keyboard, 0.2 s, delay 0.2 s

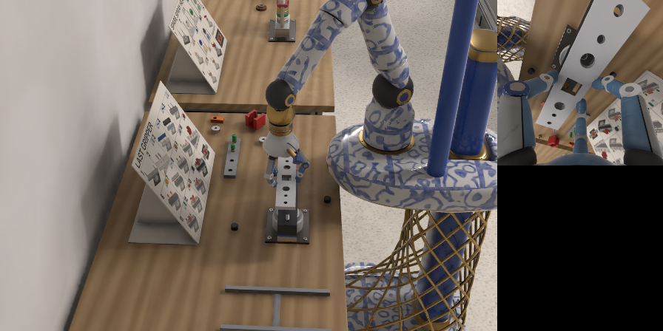R 66 1119 1446, 1 100 0, -100 1 8, 49, tips 0 -44 147, 22 15 145, -22 15 145. Base. Camera 2142, -1 60 80, 100 2 0

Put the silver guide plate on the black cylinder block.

> d1 f4 x15
